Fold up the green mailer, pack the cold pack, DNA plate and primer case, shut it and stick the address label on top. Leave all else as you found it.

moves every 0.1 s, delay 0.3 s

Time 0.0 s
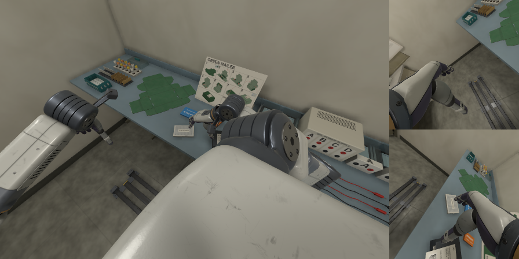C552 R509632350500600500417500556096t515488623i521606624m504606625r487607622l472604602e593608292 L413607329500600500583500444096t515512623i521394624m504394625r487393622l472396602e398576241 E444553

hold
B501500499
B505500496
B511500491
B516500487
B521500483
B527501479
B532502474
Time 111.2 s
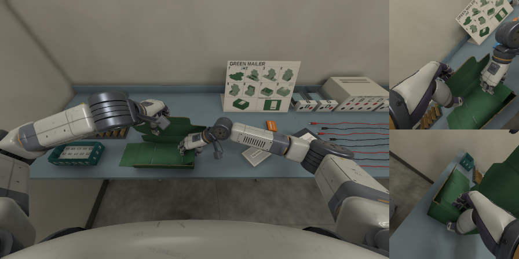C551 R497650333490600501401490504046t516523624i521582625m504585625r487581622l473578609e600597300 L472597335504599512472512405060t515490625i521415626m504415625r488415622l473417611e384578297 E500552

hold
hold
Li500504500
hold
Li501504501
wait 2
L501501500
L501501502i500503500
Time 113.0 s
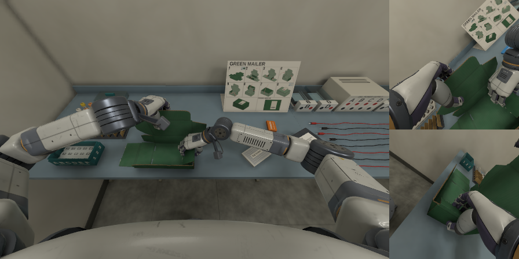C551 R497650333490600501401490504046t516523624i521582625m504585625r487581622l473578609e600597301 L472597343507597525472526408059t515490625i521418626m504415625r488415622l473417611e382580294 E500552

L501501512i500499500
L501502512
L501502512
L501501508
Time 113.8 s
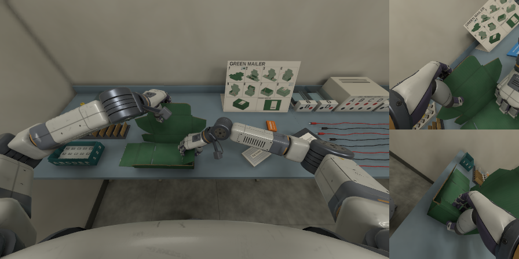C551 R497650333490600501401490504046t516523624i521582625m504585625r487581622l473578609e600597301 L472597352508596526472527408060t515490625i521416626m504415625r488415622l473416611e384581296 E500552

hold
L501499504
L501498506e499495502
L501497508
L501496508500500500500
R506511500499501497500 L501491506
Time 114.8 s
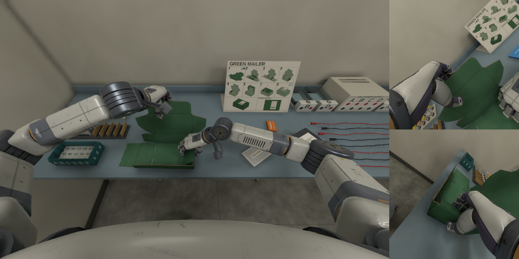C551 R497650333490600501401490504046t516523624i521582625m504585625r487581622l473578609e600597300 L473595355508596526472527408060t515490625i521416626m504415625r488415622l473416611e385579298 E500552

L498505459486502504500t500497500i500503500m500504500r500504500l499498498
L495524461487505505500t501493500m500502500l499500498
L493542475491509504500t500496500i500504500m500504500r500504500l499498499
L491555484495513502500t500492499i500504499l500502499e477513466
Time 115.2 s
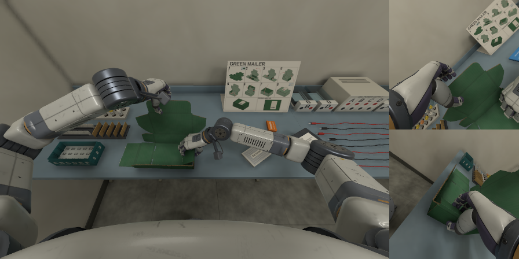C551 R497650333490600501401490504046t516523624i521582625m504585625r487581622l473578609e600597300 L473588353508597523471524407059t515490625i521416626m504416625r488415622l474417611e385576300 E500552

L488561484498515501500t500501500i500501500m500501500l500502500e474511458
L487562481502518501500i499500500m500501500e474508453
L488560479505520499500t500503500i500499500e476504452
L494553476511516495500
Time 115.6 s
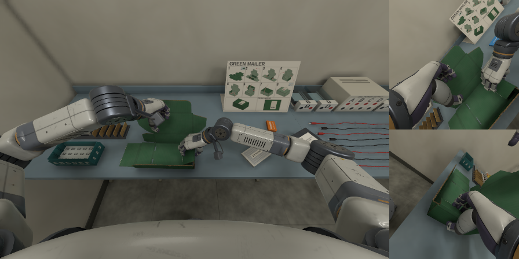C551 R497650333490600501401490504045t516523624i521582625m504584625r487580622l473578609e600597300 L469603340504600509460510409049t515484624i521420625m504420625r488420622l472415609e379578292 E500552

L500543474517511492500
L509532472519506490500
L516521475518500490500
L520515479517495491500
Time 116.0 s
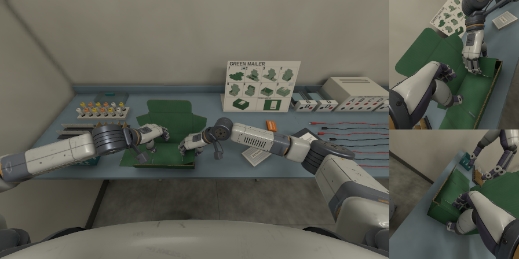C551 R498650333490600501401490504045t516523624i521582625m504584625r487580622l473578609e600597300 L465625332506599513440514421050t515485624i521420625m504420625r488420622l472418609e370581273 E500552

L526511484515490493500
L537510490511482495500e543569482
L547508496509475497500t504503501e569585486
L552503499508472498500t501501500e588583484
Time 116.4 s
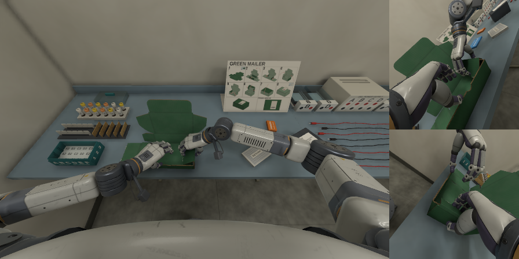C551 R498650333490600501401490504045t516523624i521582625m504584625r487580622l473578609e600597300 L470636322521591537440541432050t515485624i521420625m504421625r488420622l472418609e369591257 E500552

Rr500499500 L550503497507471499500e597570480
R503509500499500496500 L534506498504480499500
R502507500 L515510500502492500500t500497500i500503500m500503500r500503500l500503500
R500506500499500495500 L502510503t500495500i500502500m500501500
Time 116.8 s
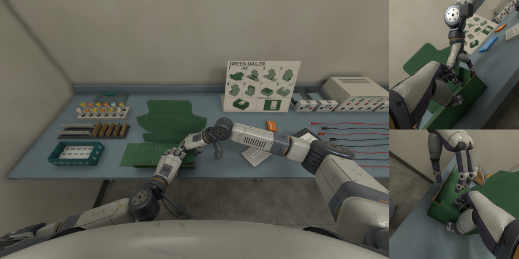C551 R498650333490600501401490504045t516522624i521581625m504584625r487580622l473578609e600597300 L485639318514582555462556426051t515486624i521420625m504421625r488420622l472418609e394622248 E500552

R499504500 L499504503500500500500t500498500m500502500l500502500
R499502500499500496500i500495500m500498500 L500500503t500496500i500502500m500501500r500503500l500503500
R499501500499500496500t500505499i500497500r500499500 L501499503t501488498i500507499m500504499r500505500l500505500
R498500500 L501499503t500496500i500504500m500505500l500505500
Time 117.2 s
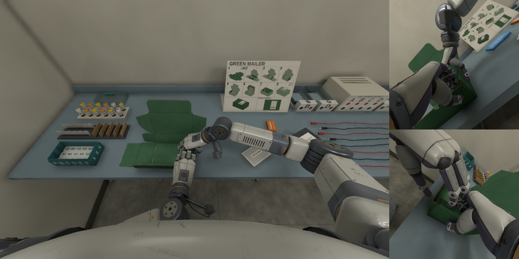C551 R497650333492600501400492504045t516522624i521581625m504584625r487580622l473578609e599597301 L496642317501579561481560423048t515485624i521422625m504422625r488421622l472419609e411632244 E500552

R497498500500500497500 L501499503t499497500i500504500m500505500r500505500l500505500
R497497499r500499500 L500499503t499504501i500503501m500504501r500504500l500504500
R496496499500499497500t500505499 L500500503m500505500r500505500l500505500
R496495499t500502500i500499500 L501499503i500504500m500505500
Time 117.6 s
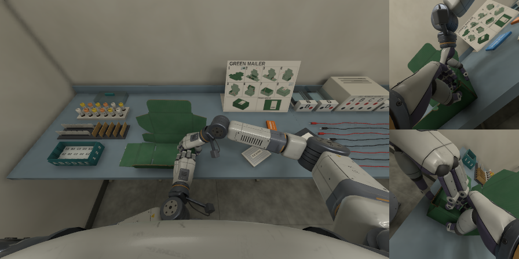C551 R496649333496600500400496504046t515520624i521579625m504582625r487579622l473578609e597596302 L496642318501579561481560422035t516476623i521427625m504426625r488427622l472425609e412632244 E500552

R496495500500500498500t500499500i500501500m500501500r500501500l500501500 L501499503t501496500i500501500m500501500r500504500l500504500
R498497500t501498500i500502500m500502500r500502500l500502500 Lt501491499i500503499m500500499
Rt501500500i500499500m500501500r500501500l500501500
R500502500i500499500m500499500l500499500 Lt501492498i500504499m500502499r500503500l500502500
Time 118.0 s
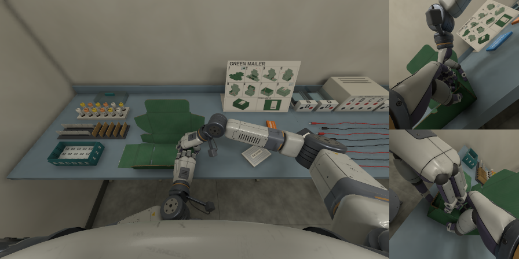C551 R495648333499600500400499503045t515520624i521580625m504582625r488578622l473578609e596595304 L496641319501579561481560422035t514481624i521430625m504432625r488432622l472430609e412632245 E500552

R501505500t501500500i500500501m500496500r500497500l500499500 Lt500494499m500502500l500502500
R502508500t500503500i500499500m500499500
R503509500t500508499i500496500 Ll500502500
R503508500m500500499 Lt500497500i500503500m500501500r500501500
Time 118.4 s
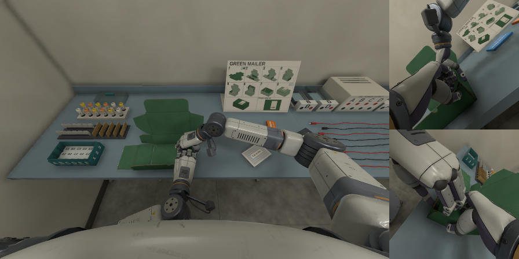C551 R495647333500600500400500504049t515518624i521580625m504583625r487579622l473579609e595595305 L497641319501579561481560422028t515475624i521432625m504432624r488435622l472433609e412632245 E500552

R504508500i500496500m500498500l500499500 Lt500496499m500502500l500502500
R504509500t501505499i500496500r500498500l500498500 Lr500502500
R504510500 Lt500496499i500503499m500502500l500502500
R505510500
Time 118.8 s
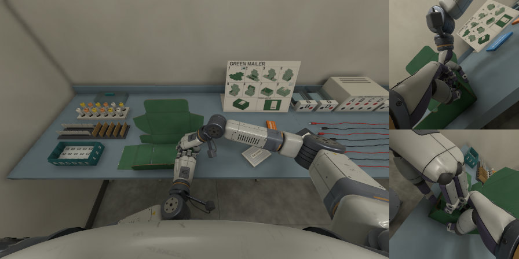C551 R495649333500600500400500504044t515521624i521579625m504582625r487578622l473579609e595596304 L497641319501579561481560423023t515472624i521434625m504434625r488437622l472435609e412632246 E500552

R506511500 Lt500498500i500502500r500501500
R507511500499500499500 Lt500499500
R509511501499500500500 Lt500500501
R510510501498500500500
